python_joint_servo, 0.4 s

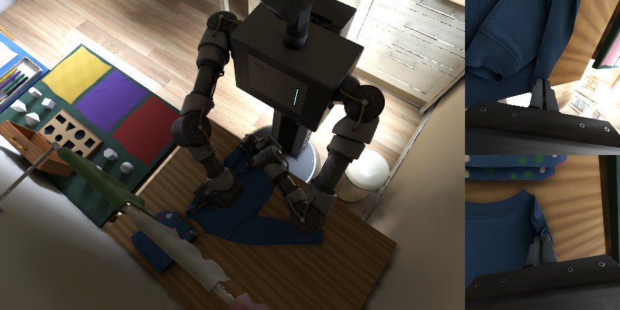R joints 90 -19 -132 67 -79 5 -4, 539 -71 813, 16 -47 -87, -5 -88 47, 4. L joints 61 13 -104 129 -45 -45 -2, 249 -65 812, 0 -61 -79, -1 -79 61, 3. Torso joints 730. Base. Camera 618 267 1949, -25 -28 -93, -60 79 -8
right.servo_j([1.569, -0.327, -2.305, 1.163, -1.372, 0.082, -0.064])
right.gripper.move(0.004)
left.servo_j([1.057, 0.221, -1.814, 2.246, -0.792, -0.784, -0.033])
left.gripper.move(0.003)
torso.move(0.730)
base.move(0.000, 0.000, 0.000)

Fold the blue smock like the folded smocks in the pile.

right.servo_j([1.571, -0.328, -2.304, 1.162, -1.373, 0.083, -0.065])
right.gripper.move(0.036)
left.servo_j([1.057, 0.221, -1.814, 2.245, -0.791, -0.784, -0.034])
left.gripper.move(0.036)
